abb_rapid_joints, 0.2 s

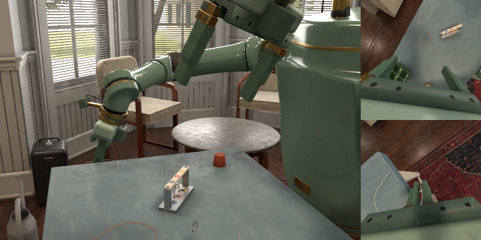R joints 91 38 -85 92 -150 101 47, 616 -227 851, 30 -14 -94, -39 -92 1, 8. L joints 110 56 -56 117 -128 128 -55, 479 234 1134, 38 -20 -90, -89 -34 -30, 110. Torso joints 234. Camera 653 650 1219, -27 -92 -29, -96 28 0
T_ROB_R: MoveAbsJ [90.6,38.2,-85.1,91.5,-149.7,100.6,46.6], vmax, fine, tool0;
T_ROB_R: g_MoveTo 7.9;
T_ROB_L: MoveAbsJ [109.7,56.0,-56.0,116.7,-128.5,128.1,-55.5], vmax, fine, tool0;
T_ROB_L: g_MoveTo 110.0;
Set_torso [233.7];

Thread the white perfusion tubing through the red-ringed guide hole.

T_ROB_R: MoveAbsJ [90.6,38.1,-85.1,91.5,-149.7,100.6,46.5], vmax, fine, tool0;
T_ROB_R: g_MoveTo 0.0;
